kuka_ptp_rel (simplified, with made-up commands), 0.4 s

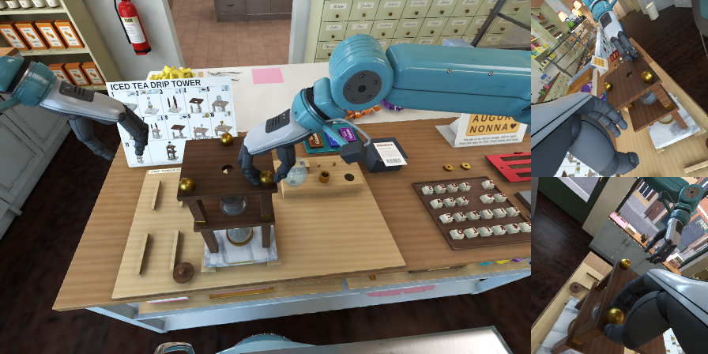R joints 95 40 -89 118 91 -53 0, 389 -37 1105, 0 2 -100, 21 98 2, 19, tips 14 30 124, 24 64 125, 6 64 125. L joints 95 60 -86 99 114 -66 -40, 466 231 1123, 0 0 -100, -26 97 0, 36, tips 16 -21 124, 24 -72 125, 6 -72 125. Torso joints 388. Base. Camera 118 -8 1439, 63 -6 -78, -10 -100 0

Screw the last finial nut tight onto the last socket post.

R: PTP_REL {A1 2.06, A2 -5.12, A3 -1.54, A4 11.59, A5 -29.64, A6 -18.71, A7 60.93}
R: GRIP(4.4)
L: GRIP(35.5)
